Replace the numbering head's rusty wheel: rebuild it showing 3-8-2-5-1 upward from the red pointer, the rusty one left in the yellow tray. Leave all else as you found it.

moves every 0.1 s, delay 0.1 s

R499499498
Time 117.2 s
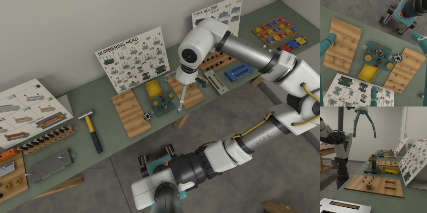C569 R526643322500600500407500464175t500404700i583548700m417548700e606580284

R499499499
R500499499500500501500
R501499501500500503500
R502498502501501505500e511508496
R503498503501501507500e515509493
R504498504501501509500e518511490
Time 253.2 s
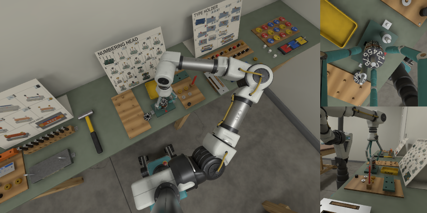C569 R506688330500600500549500413061t500463700i532519700m468519699e594613322

Rt500505500i495497500
Rt500505500i495498500m504497500
Rt500505500i495498500m504498500
Rt500505500i499500500m504498500
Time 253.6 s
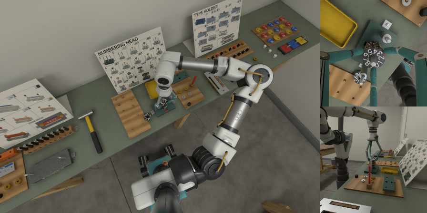C569 R506688330500600500549500413050t500469700i527516700m472516699e594613322

Rt500503499i496497499m504498499
Rt500509497i487492496m512493496
Rt500515496i479487493m519489494
Rt500517496i477487493m521488494
Rt500516496m521488494
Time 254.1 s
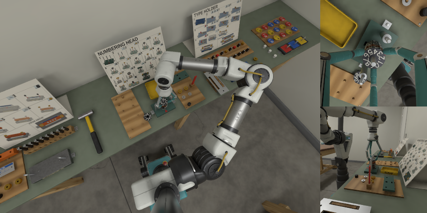C569 R506688330500600500549500413046t500472699i526514699m474515699e594613322

Ri478488493
R500497499
R500492499
R499485499
R499477498
R499472498
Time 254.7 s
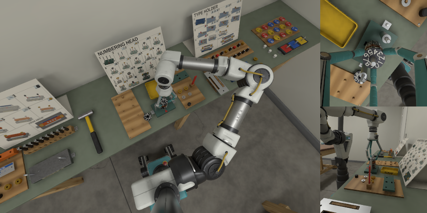C569 R506685330500600500549500413045t500472699i525515699m474514699e594612321

R499469498
R497468498e499488495
R487473493e489485498
R473480488
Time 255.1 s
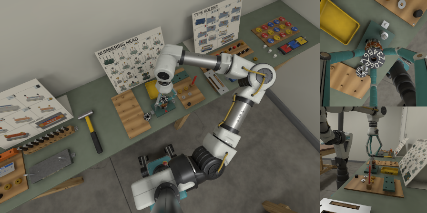C569 R506676330500600500549500413045t500472699i525515699m474514699e593608320

R457488482
R446494478
R440497475e445482511
R438498473
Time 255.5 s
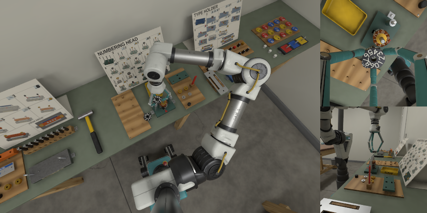C569 R495672325500600500549500413045t500472699i525515699m474514699e583603322

R437498473i478488493m522489493
R437499473
R438500474
R440504474e441493499
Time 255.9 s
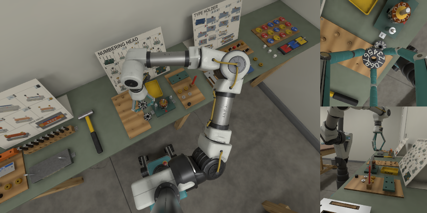C569 R474672317501600500549500413045t500472699i525515699m474515699e562597325

R444513475
R451524478
R463537483
R475546489
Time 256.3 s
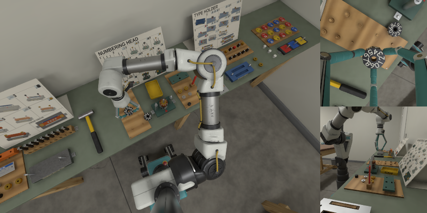C569 R456676309501600500549500413045t500472699i525515699m474515699e542596325

R487551494
R495551496
R499545498
R500537498
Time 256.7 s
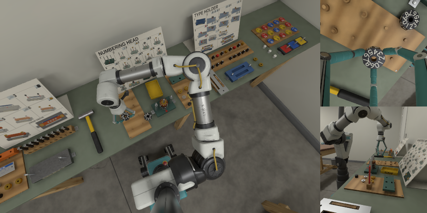C569 R450695307500600500549500413045t500472699i525515699m474515699e534604328

R500523498e496508503
Rt500515496i477489493e498503501
hold
hold
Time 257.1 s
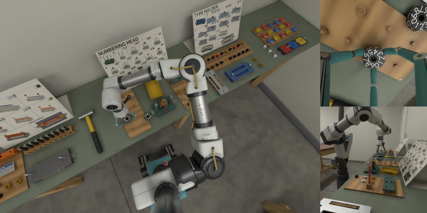C569 R450703306500600500549500413045t500472699i525515699m474515699e533606329

hold
R499499500
R499500501499500500500
R499501501
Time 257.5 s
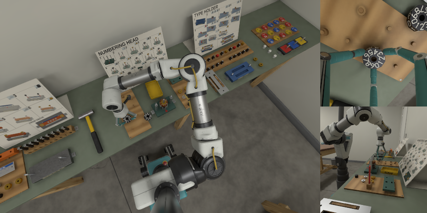C569 R450703307500600500549500413045t500472699i525515699m474515699e532606329

R499503500
R499504499
R500505499
R500506499
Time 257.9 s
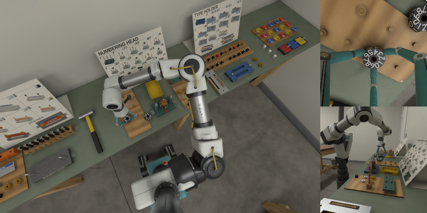C569 R450705307500600499549499413045t500472699i525515699m474515699e532608330

R500507499m523490493
hold
hold
hold
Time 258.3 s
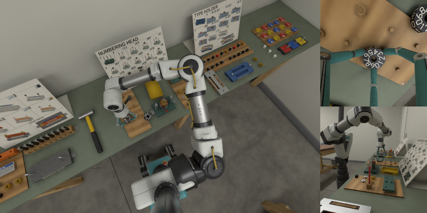C569 R450707307500600499549499413045t500472699i525515699m474515699e532609330

hold
R500500499t500507498i488494497m511495497
Rt500499500i500500501m500500501
Ri501500500m499500500
Rt500499500i501501500m499501500
R499499498t500498500i501501499m499501499
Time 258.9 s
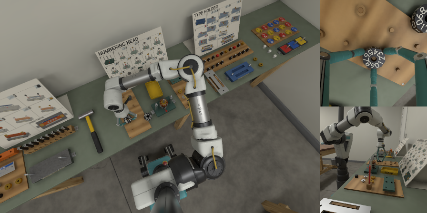C569 R450707307500600499549499413050t500470699i527516700m472516700e532609330

Rt500498500i502501500m498501500
Rt500494500i505502500m496502500
hold
Rt500496501
hold
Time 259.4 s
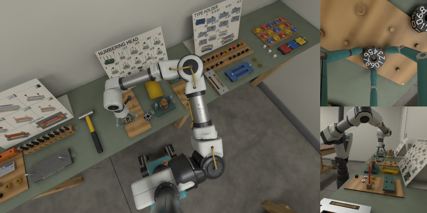C569 R450707307500600499549499413061t500463699i532519700m468518699e532609330

R500493499
R500484499501500500500
R500469499
R499454499
R499442498501500500500
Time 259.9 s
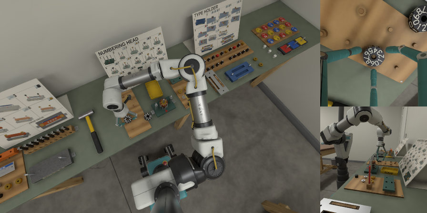C569 R450701307500600500549500413061t500463700i532519700m468519699e534605329

R499436498
R500439498
R499447499e507480489
R500462499e505485491
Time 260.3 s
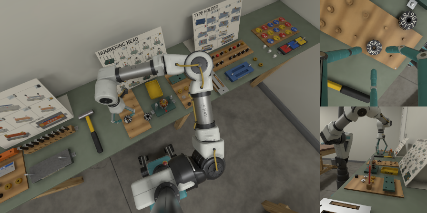C569 R450683307500600500549500413061t500463700i532519700m468519699e536599326

R499478499
hold
R499497499
hold
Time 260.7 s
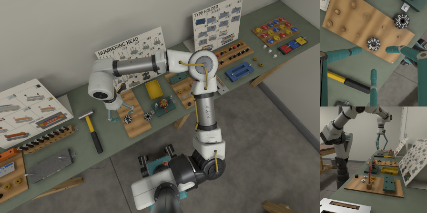C569 R450673307500600500549500413061t500463700i532519700m468519699e537594323

hold
Rt500496501i503502501m497502501
Rt500482503i515509503m484509503
Rt500462503i533519503m467519503
Rt500457500i542524500m458524500
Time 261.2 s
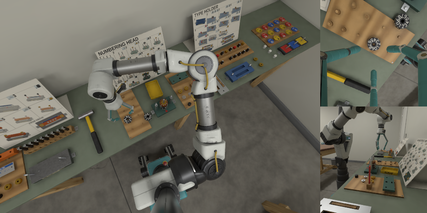C569 R450673307500600500549500413088t500449702i543525702m457525702e537594323

Rt500463496i533519496m467519496
hold
hold
Rt500499500
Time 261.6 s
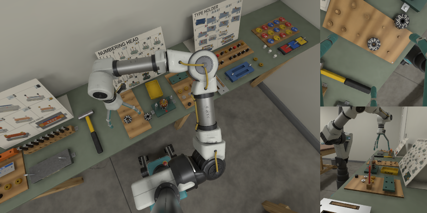C569 R450673307500600500549500413175t500405700i582547700m418547700e537594323

hold
R505499500t500506500i495497500m505497500
R514499504t500511500i490494500m510494500
R522499508t500511500i490494500m511494500
R527500510t500511500i490494500m510494500
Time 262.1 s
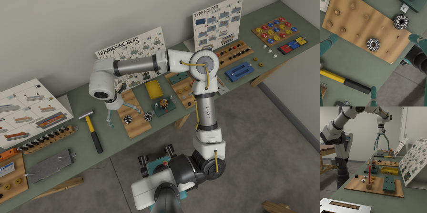C569 R451673307500600500549500413165t500411700i577544700m423545699e539594323

R529500510t500511500i490494500m511494500
R529500510t500511500i490494500m511494500
R528500510t500511500i490494500m511494500
R528500510t500511500i490494500m511494500
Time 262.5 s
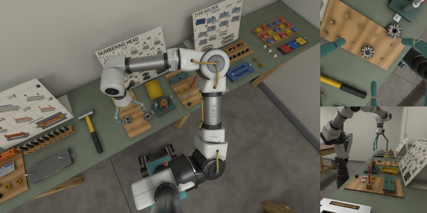C569 R462674312500600500549500413129t500428700i562535700m440535699e551596325

R528500510t500511500i490494500m511493500
R529500510t500511500i490494500m511493500
R529499510t500511500i490494500m511494500e531504499
R528499509t500511500i490494500m511494500
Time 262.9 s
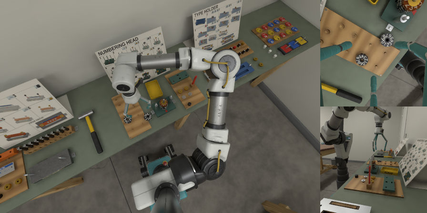C569 R471674316500600500549500413097t500443700i548528700m454527699e561598326

R528499510t500511500i490494498m510494491
R528500509t500512491i489494488m510494480
R529500510t500512480i490494478m510494471
R529500510t500512470i490494472m509495479
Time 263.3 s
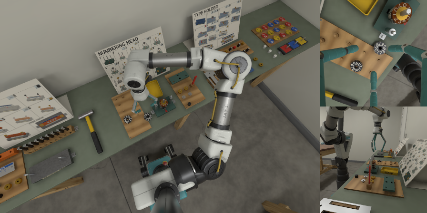C569 R479674319500600500549500413067t500458697i535520695m468518688e568599325

R529500510t500511479i491495482m503498490
R528500510t500505490i498499492m502499498
R528500510t500503498i498499498m503498499
R528500510t500502499i497499499m502499499e529508493
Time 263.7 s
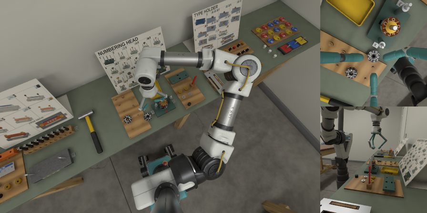C569 R490675323500600500549500413042t500472668i524513668m477514668e580603324

R528500510t500509496i488494495m509495495
R528499510t500502499i498499499m503498499
R528502510t500508497i492495496m509494497
R526505509t500497503i505503503m496502503
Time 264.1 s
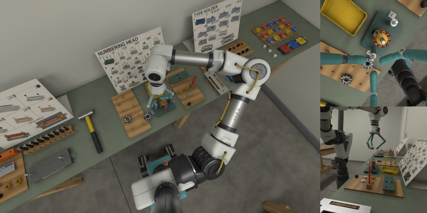C569 R500675327500600500549500413028t500478665i517510665m483510665e589606322

R521515507
R512527504
R504535501
R500537499i501500500e504515505
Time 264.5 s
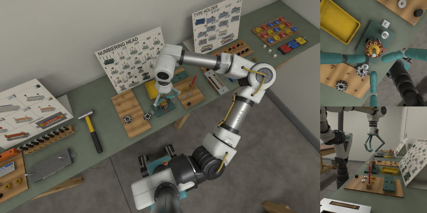C569 R506679330500600500549500413035t500476668i520512667m480511667e594610321

R499534498e502512504
R500531498e502510503
R499526498e502512504
R499520499e503510503
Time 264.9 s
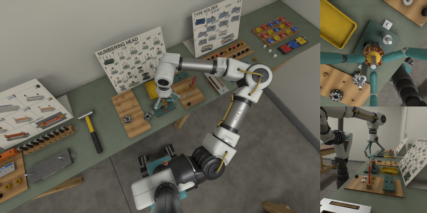C569 R506691330500600500549500413035t500476668i521512667m479512667e594613322

R499512498
hold
hold
hold
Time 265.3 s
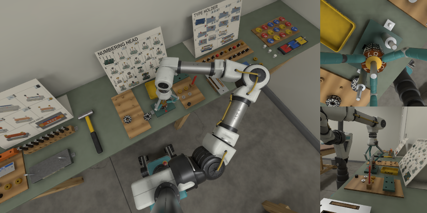C569 R506697330500600500549500413035t500476667i521512667m479512667e594616323

Rt500505500i496498500m504498500
hold
Rt500505500i496498500m504498500
Rt500505498i494496497m506497497
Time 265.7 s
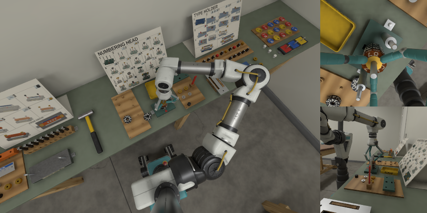C569 R506697330500600501549501413026t500481667i517510667m483510667e594616323

R500500499t500514492i483490490m517490490
Rt500512493m516491491
Rt500512493i483490490m517490490
Rt500513493i482490490m518490490
Ri481489489
Rt500514492m519489489
R499497498i480489488m520489488
R499493498
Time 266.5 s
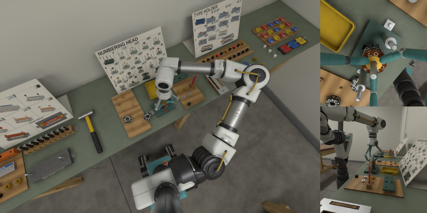C569 R506697330500600500549500413024t500483665i517510667m484509667e594616324

R499488498
R499482499
R499479499
R500478499
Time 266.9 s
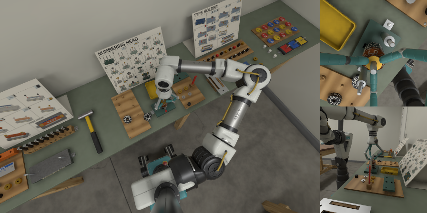C569 R506693330500600500549500413024t500483665i517510667m484509667e594615323

R500478499
R500478499
R495478499
R488478499500499500500
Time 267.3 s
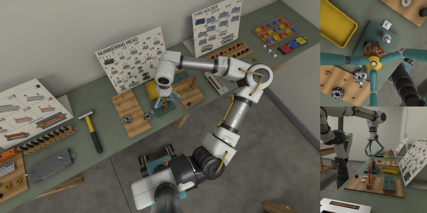C569 R506686330500600500549500413024t500483665i517510667m483509667e595613322

R477482498e479488505
R466489499500498500500e470488509
R458495499500497500500e462487511
R455498500500496500500
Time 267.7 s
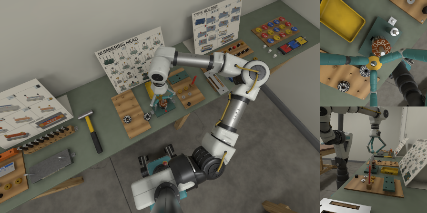C569 R498681330500600500550500413024t500483665i517510667m483509667e588609323

R455499500500496500500
R455499499
R454499499500497500500
R454499499501497500500
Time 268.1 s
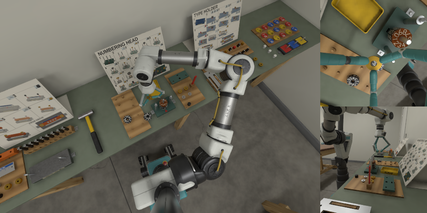C569 R484681330501600500553499415024t500483665i517510667m483509667e574605327

R455501499501496501500
R456503500501496501500
R458508500
R461514500500497500500e464506505
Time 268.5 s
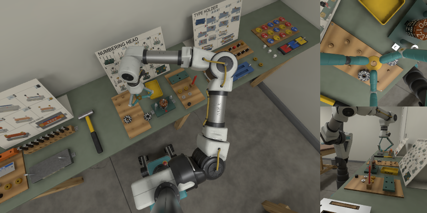C569 R469682331500600500557500418024t500483665i517510667m483509667e559605330

R467522499e469509505
R474528499500498500500e475511505
R481532499
R488535499
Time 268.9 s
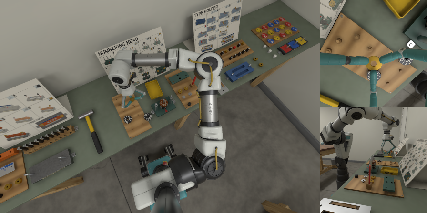C569 R459689331501600500559499419024t500483665i517510667m483509667e548607331

R493536498
R497536499
R499535498
R500534499501500501500
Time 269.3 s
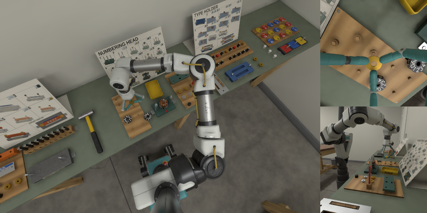C569 R457702331501600500559499419024t500483665i517510667m483509667e544612333

R500527498
hold
hold
hold
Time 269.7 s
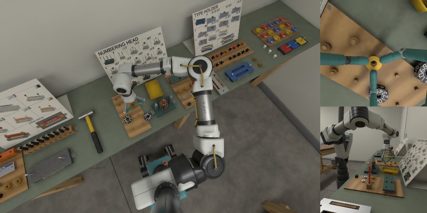C569 R457710331500600500559500419024t500483665i517510667m483509667e543617335

R499500499
hold
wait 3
R500500499
R500502499
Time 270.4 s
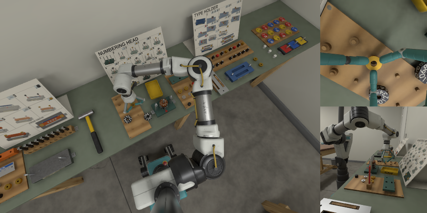C569 R457710331500600500559501419024t500483665i517510667m483509667e543617335

R500504499
R499506499
R499507499
hold
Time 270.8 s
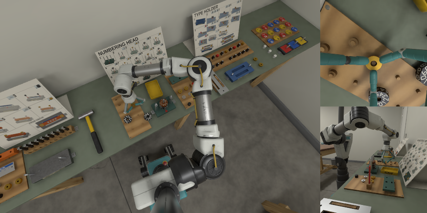C569 R457712331500600501559500419024t500483665i517510667m483509667e543618335

hold
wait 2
Rt500507497i489494495m511494495
Rt500499500i499500500m501500500
Ri501500500m499500500
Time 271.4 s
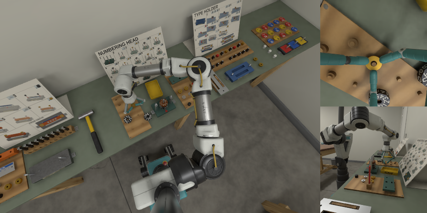C569 R457713331500600501559501419024t500483666i517509667m483509667e543618335

Rt500498500i502501500m498501500
Rt500497500i502502500
Rt500495501i503502500m496502500
Rt500496501m497502500
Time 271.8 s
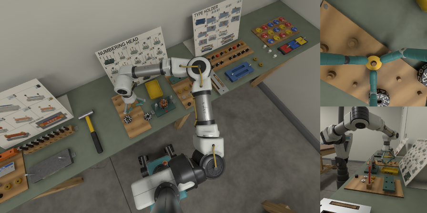C569 R457713331500600501559501419029t500480666i519511667m482510667e543618335

Rt500497501i502501500
R500494499t500498501
R500486499
R499473499
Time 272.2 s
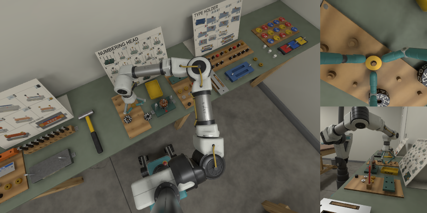C569 R457713331500600500559500419035t500476667i521512667m479512667e543618335

R499460499
R499449499e504478492
R500441498e505474490
R500438498e506473489
